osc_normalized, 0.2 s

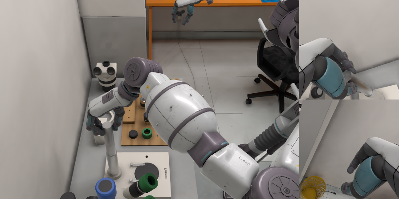R 441 -599 1053, 18 -3 -98, 97 -17 18, 15, tips 22 33 154, 23 83 155, 9 55 93. L 753 246 1153, 2 2 -100, -98 -22 -2, 22, tips 22 -33 153, 35 -75 155, 9 -76 155. Base. Camera 618 868 1893, 0 -71 -70, -100 1 0

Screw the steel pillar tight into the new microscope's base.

[0.000, 0.000, 0.000, 0.000, 0.000, 0.000, 0.75, 0.000, 0.000, 0.000, 0.000, 0.000, 0.000, 0.000, 0.000, 0.000, 0.000, 0.000, 0.000, 0.005, -0.014, -0.499, 0.89, -0.004, 0.007, 0.001, 0.000, 0.000, 0.000, 0.000, 0.000, 0.000, 0.000, 0.000, 0.000]
